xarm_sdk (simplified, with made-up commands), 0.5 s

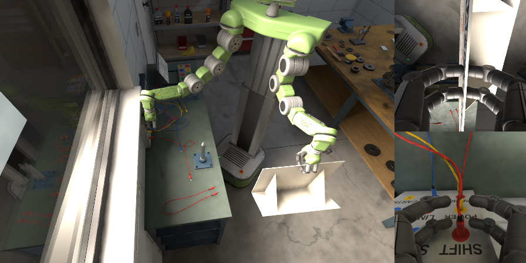R 624 -380 178, 4 -4 -100, 67 74 0, 23, tips 19 -19 131, 18 20 131, -18 20 131, -18 -20 131. L 366 493 285, 0 1 -100, 70 72 1, 0, tips 18 13 129, 18 -2 128, -18 -2 129, -18 13 130. Base. Camera 1126 437 1250, -48 -41 -78, -64 77 -1
right.set_servo_cartesian([623.5, -379.8, 177.8, -180.0, 3.3, 138.2])
right.set_gripper_position(155)
right.move_thumb(18.6, -19.3, 130.7)
right.move_index(18.4, 19.6, 131.0)
right.move_middle(-18.4, 19.7, 131.0)
right.move_ring(-18.4, -19.9, 131.0)
left.set_servo_cartesian([366.5, 492.7, 285.3, 179.6, -0.1, 135.7])
left.set_gripper_position(0)
left.move_thumb(18.4, 12.6, 129.1)
left.move_index(18.4, -1.6, 128.4)
left.move_middle(-18.4, -1.7, 128.6)
left.move_ring(-18.4, 12.9, 129.5)
base.move(0.0, 0.0, 0.0)

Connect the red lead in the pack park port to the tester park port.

right.set_servo_cartesian([617.0, -364.5, 200.7, -180.1, 6.4, 141.4])
right.set_gripper_position(153)
right.move_thumb(18.6, -19.2, 130.7)
right.move_index(18.4, 19.6, 131.2)
right.move_middle(-18.4, 19.5, 131.2)
right.move_ring(-18.4, -20.1, 131.1)
left.set_servo_cartesian([366.2, 492.6, 286.5, 179.4, -0.1, 135.7])
left.move_thumb(18.4, 2.5, 122.1)
left.move_index(18.4, 14.3, 114.5)
left.move_middle(-18.4, 14.8, 114.1)
left.move_ring(-18.4, -5.1, 118.5)
base.move(0.1, 0.0, 0.0)
